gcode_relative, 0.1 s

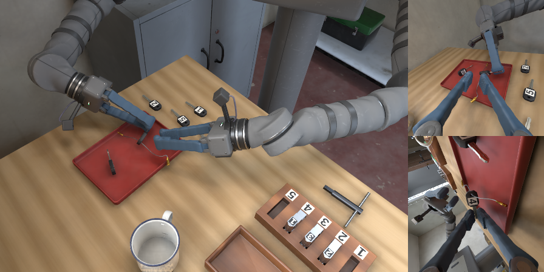R 565 -278 941, -4 91 -41, -21 -41 -89, 6. L 620 -212 973, 14 -93 -34, -93 0 -38, 16. Camera 1046 7 1586, -59 -18 -78, -32 95 3

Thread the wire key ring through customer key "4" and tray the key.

T1 G91 G1 X0.1 Y0.5 Z-1.4 A-1.0 B0.6 C-0.4 S0.0
T2 G91 G1 X-1.2 Y8.4 Z10.4 A0.0 B0.0 C0.2 S40.0
